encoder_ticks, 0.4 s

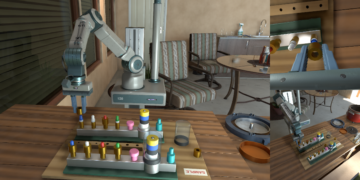R joints 50 43 49 90 -35 63 -173, 588 -176 938, 1 0 -100, 0 -100 0, 27. Torso joints 476. Base. Camera 1330 115 1308, -94 -7 -34, -8 100 0
2622,2536,2609,3070,1646,2769,85,27,476,0,0,2048

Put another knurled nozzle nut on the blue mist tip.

2629,2558,2625,3082,1615,2757,111,23,477,0,0,2048
